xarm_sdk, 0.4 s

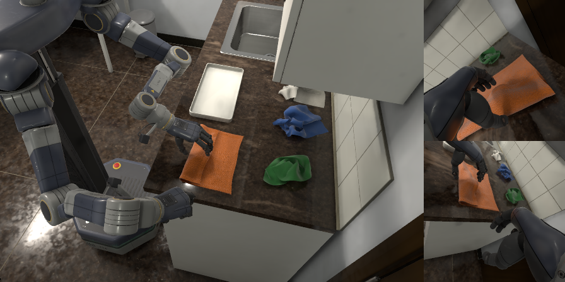R 507 -333 1003, 5 7 -100, 56 82 9, 50, tips 15 14 124, 24 79 125, 6 79 125, -10 40 66, -22 39 60. L 499 -88 952, 31 0 -95, -95 -1 -31, 68, tips 15 -6 125, 21 -89 125, 4 -88 125, -12 -89 122, -28 -90 109. Base. Camera 658 -655 1761, -11 61 -79, 97 23 3
right.set_servo_cartesian([506.9, -333.2, 1002.5, 174.9, -0.1, 145.5])
right.set_gripper_position(440)
right.move_thumb(14.7, 14.3, 124.1)
right.move_index(23.9, 79.0, 125.4)
right.move_middle(6.0, 79.1, 125.0)
right.move_ring(-9.8, 40.1, 65.8)
right.move_little(-21.6, 39.3, 59.6)
left.set_servo_cartesian([499.4, -87.5, 952.1, -161.8, -0.1, -89.4])
left.set_gripper_position(601)
left.move_thumb(15.0, -5.6, 124.8)
left.move_index(20.8, -88.5, 125.0)
left.move_middle(3.9, -88.4, 125.2)
left.move_ring(-12.2, -88.8, 121.6)
left.move_little(-27.7, -90.4, 108.8)
base.move(0.0, 0.0, 0.0)

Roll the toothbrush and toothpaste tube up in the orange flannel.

right.set_servo_cartesian([506.8, -332.8, 1002.4, 174.9, -0.1, 145.5])
right.set_gripper_position(441)
right.move_thumb(14.8, 14.7, 124.1)
right.move_index(23.8, 78.6, 125.4)
right.move_middle(6.0, 78.6, 125.0)
right.move_ring(-9.9, 40.1, 65.8)
right.move_little(-21.4, 39.3, 59.7)
left.set_servo_cartesian([499.5, -87.6, 948.4, -163.0, 0.0, -89.4])
left.set_gripper_position(613)
left.move_thumb(15.0, -4.6, 123.8)
left.move_index(20.8, -89.2, 125.0)
left.move_middle(3.8, -88.8, 125.2)
left.move_ring(-12.2, -89.8, 121.6)
left.move_little(-27.7, -91.3, 108.8)
base.move(-0.1, 0.0, 0.0)
